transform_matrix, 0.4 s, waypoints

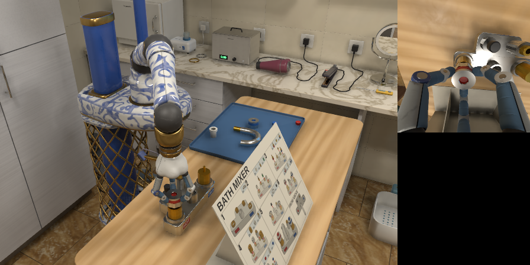R 490 -452 125, 0 0 -100, 38 92 0, 38, tips 0 -27 145, 23 14 145, -24 14 145. Base. Camera 959 -1096 810, -44 74 -52, 86 50 -2
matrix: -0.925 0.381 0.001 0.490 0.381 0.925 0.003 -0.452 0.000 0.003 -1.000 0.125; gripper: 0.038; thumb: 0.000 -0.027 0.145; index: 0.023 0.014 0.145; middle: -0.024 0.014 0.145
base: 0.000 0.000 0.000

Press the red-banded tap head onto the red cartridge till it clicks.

matrix: -0.925 0.381 -0.002 0.490 0.381 0.925 0.006 -0.451 0.004 0.005 -1.000 0.118; gripper: 0.023; thumb: 0.000 -0.007 0.136; index: -0.003 -0.002 0.130; middle: 0.004 -0.002 0.130
